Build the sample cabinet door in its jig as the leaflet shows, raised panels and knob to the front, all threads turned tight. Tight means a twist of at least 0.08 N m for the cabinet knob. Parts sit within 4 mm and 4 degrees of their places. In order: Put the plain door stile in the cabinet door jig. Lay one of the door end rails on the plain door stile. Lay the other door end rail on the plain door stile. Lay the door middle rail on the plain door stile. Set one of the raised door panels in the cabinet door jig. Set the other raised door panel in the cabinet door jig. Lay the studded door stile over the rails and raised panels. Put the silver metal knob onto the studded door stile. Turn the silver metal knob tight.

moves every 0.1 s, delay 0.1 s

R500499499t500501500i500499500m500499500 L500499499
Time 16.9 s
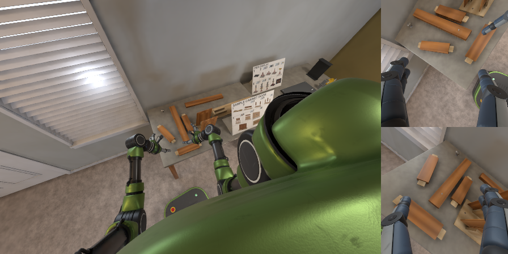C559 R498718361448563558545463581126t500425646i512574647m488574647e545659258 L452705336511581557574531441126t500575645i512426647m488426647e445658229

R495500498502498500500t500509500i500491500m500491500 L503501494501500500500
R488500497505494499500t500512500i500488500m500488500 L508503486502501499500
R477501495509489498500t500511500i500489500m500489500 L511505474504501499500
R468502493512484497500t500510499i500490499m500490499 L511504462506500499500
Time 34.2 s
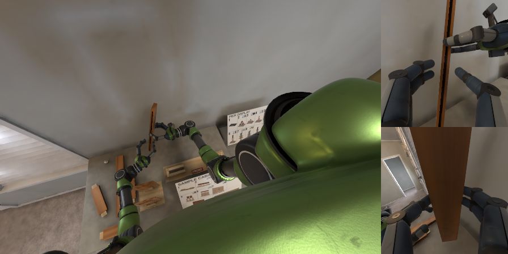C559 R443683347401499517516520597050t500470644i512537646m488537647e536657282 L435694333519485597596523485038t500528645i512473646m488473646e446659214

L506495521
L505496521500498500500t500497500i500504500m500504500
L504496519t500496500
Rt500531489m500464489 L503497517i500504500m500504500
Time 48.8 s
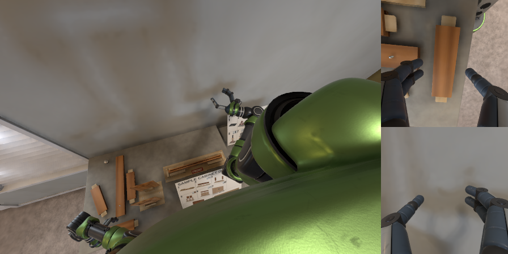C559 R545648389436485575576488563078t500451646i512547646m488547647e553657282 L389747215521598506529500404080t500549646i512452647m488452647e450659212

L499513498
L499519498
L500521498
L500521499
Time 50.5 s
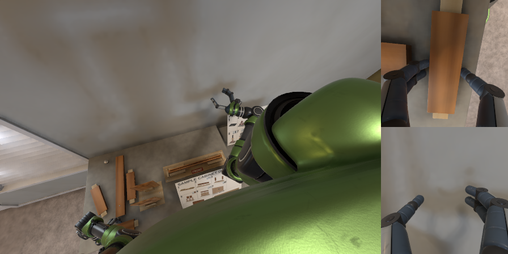C559 R545648389436485575576488563078t500451646i512547646m488547647e553657282 L389760215521598507529501404058t500537646i512465647m488458646e443659213

Lt500467490i500523494m500526496
R499500498501500499500t500504500i500495500m500496500 L501500499t500466487i500529491m500527494
R493502495504498497500t500512500i500488500m500488500 L501492499t500466487i500535489m500525494
R485504491508496494500i500488500m500488500 L500483500500501500500
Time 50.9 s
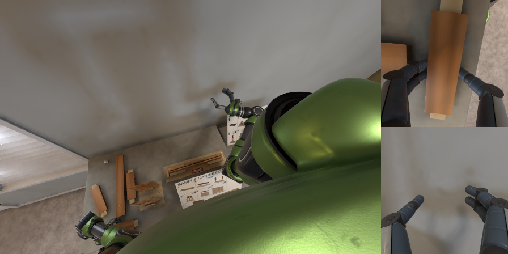C559 R545648389436485575576488563077t500452646i512546646m488546647e553657282 L389760215521598507529501404050t500532644i512464647m488464646e443659213

R475507485513493490500t500512500i500488500m500488500 L498475504500505501500
R468510480518490487500t500512500i500489500m500489500 L496471511501509502500
R460513474523487484500t500509498i500493499m500493499 L494471524502518504500
R455515469527484482500t500503500i500498500m500497500 L492472535504525506500
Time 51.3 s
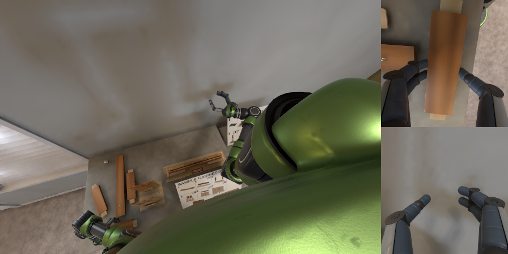C559 R536651384427482566568468566045t500469646i512530646m488531647e551658280 L388752217520598506522501403050t500532644i512465647m488464646e449659212

R450516465530482480500t500507498i500496499m500495499 L492472547505533508500
R449517463532480479500t500517495i500487497m500487497 L495472554506537510500
R450516462533479479500t500504500i500497500m500497500 L499472559506540512500
R452517461533478479500t500495502i500502501m500502501 L502472561506541513500
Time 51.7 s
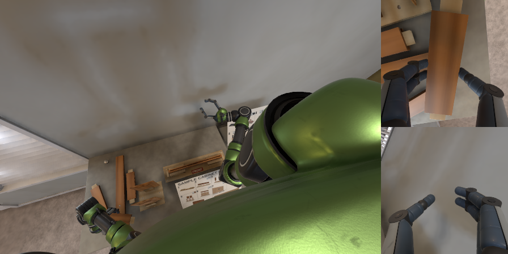C559 R520656374413481546547436561031t500477644i512525645m488525646e548659277 L386743231513599504489506401050t500532644i512465647m488464646e453659209

R455517461533477480500 L504473562507541514500
R457516461534476481500 L505473562508541515500
R459515461533475482500 L506474563509541516500
R461515461533475483500 L507473564509541517500
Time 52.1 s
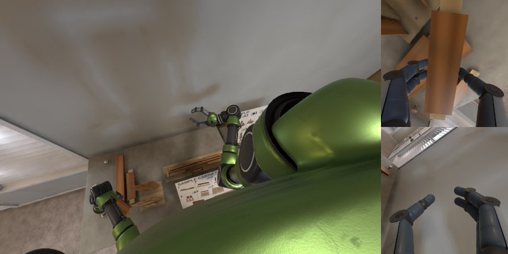C559 R502663358401493511510406533037t500472646i512527646m488526646e545659273 L386733255498600509438506422050t500531644i512465647m488464646e456658202

R463514462533474483500 L510472565509540517500
R465514462532474484500 L514471564509540517500
R466514463532473485500 L522469563509539515500
R467515463531473485500 L531469560509537514500
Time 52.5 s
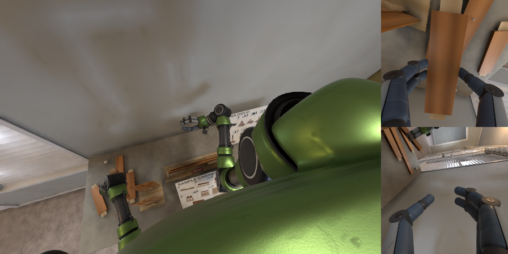C559 R490668346402512484488401499038t500472646i512527646m488527646e544659270 L389725275487597520411497455050t500531644i512465647m488464646e455658198

R468516466530473486500 L543470554510534511500
R470515469528475487500 L552471547510531508500
R475514474524478489500 L561473538509528505500
R479512478520481491500 L567475531508525503500
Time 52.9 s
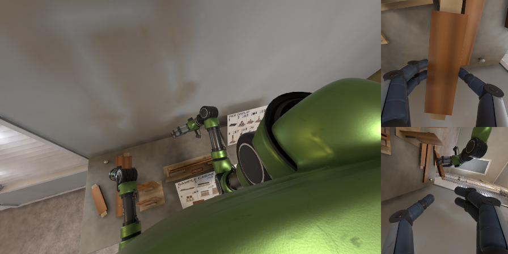C559 R479674334415537463479412458038t500472646i512527646m488527646e544659266 L402714295484592536401486494050t500531644i512465647m488464646e453657194

R485509483515485494500 L571477523507523500500
R489507488511489496500 L572477519507522499500
R494504493507494498500 L570478515506520498500
L566480511505519497500
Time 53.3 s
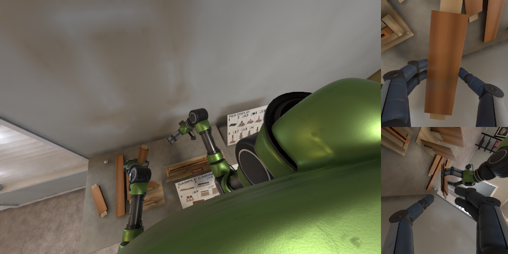C559 R473678328427553456482424437038t500472646i512527646m488527647e544659265 L426706305494588546404482520050t500531644i512465647m488464646e448657189

L558482508504516497500t500468488
R500499499500500500500 L550485505503514498500
L538488503502510498500
L528491502502508499500
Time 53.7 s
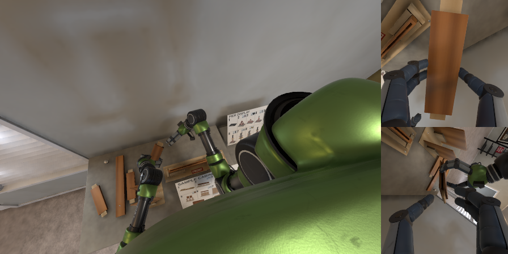C559 R472679327429555456483426435038t500472646i512527646m488527646e544659265 L447699309505586551409483538050t500532644i512465647m488464646e442656189

L516495500
L508497499
L503499499500501499500
L501499499
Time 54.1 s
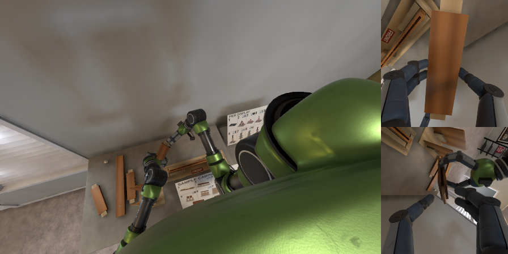C559 R472679327429555456483426435038t500472646i512527646m488527647e544659265 L454697309509585552412483544050t500532644i512465647m488464646e441656190

hold
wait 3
R501500499
R502500499
hold
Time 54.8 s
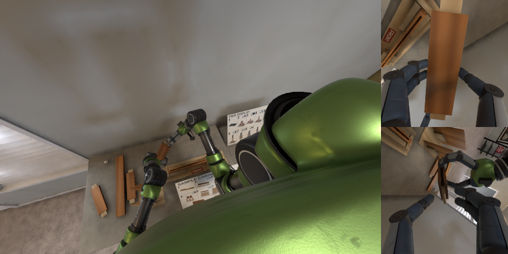C559 R472679327429555456483426435038t500472646i512527646m488527646e544659265 L454697310510585552412483545050t500532644i512465647m488464646e441656190

hold
hold
R497504495501500501500
R494509491501500502500
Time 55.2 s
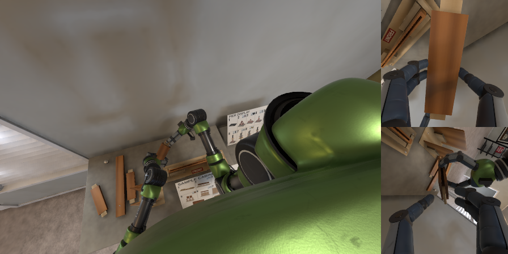C559 R473679327429555456483426435038t500472646i512527646m488527646e544659265 L454697310510585552412483545050t500532644i512465647m488464646e441656190

R490513488501500503500 Lt500468489i500536488m500525494
R489514488501500503500
R487513489
R486512490t500504500i500497500m500496500
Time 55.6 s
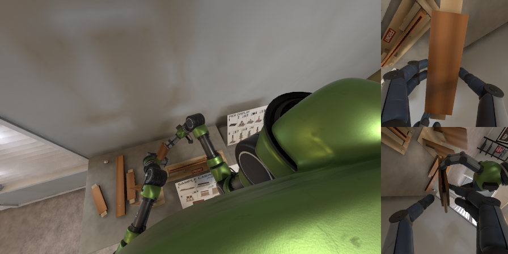C559 R468684323427553457486426434038t500472646i512527646m488527647e546659261 L454697310510585552412483545050t500532644i512465646m488465646e441656190

R486510491t500505500i500496500m500495500
R488509491t500505500i500496500
Rt500505500i500496500m500495500
R497502496t500505500i500496500m500495500
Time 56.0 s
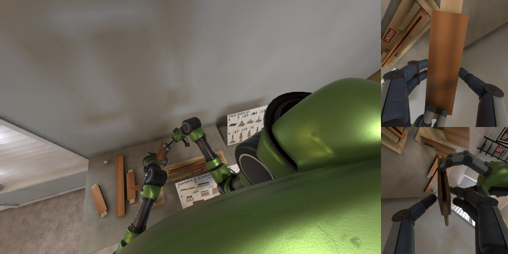C559 R464687321427553457486426434029t500477646i512523646m488522646e547659261 L454697310510585552412483545050t500532644i512465646m488465646e441656190

Rt500505500i500496500m500495500
Rt500505500i500496500m500495500
Rt500505500i500496500m500495500
Rt500505500i500496500m500495500
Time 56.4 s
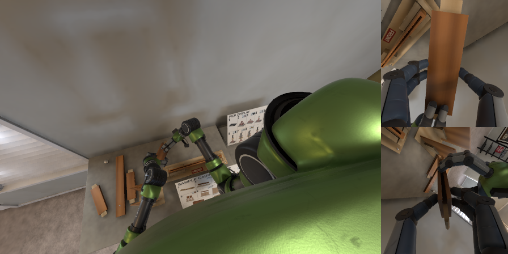C559 R464687321427553457486426434017t500483646i512518646m488517647e547659261 L454697310510585552412483545050t500532644i512465646m488465646e441656190

Rt500500499i500496501m500500499
Rt500499499i500496500m500500499
Rt500509497i500496499m500493498
Rt500523490i500487494m500483494 Lt500475493i500527492m500519496
Rt500533482i500478489m500475489 Lt500491498i500510498m500506499
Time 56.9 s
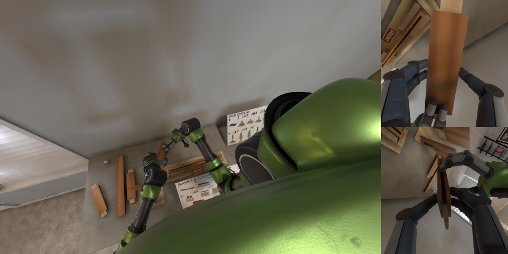C559 R464687321427553457486426434014t500485645i512516647m488516647e547659261 L454697310510585552412483545050t500532644i512465646m488465646e441656190

Rt500533480i500475487m500473486 Lt500501500i500499500m500499500
Rt500531481 Lt500502500i500498500m500498500
Rt500531482m500472487 Lt500503500i500497500m500497500
Lt500504500i500497500m500496500
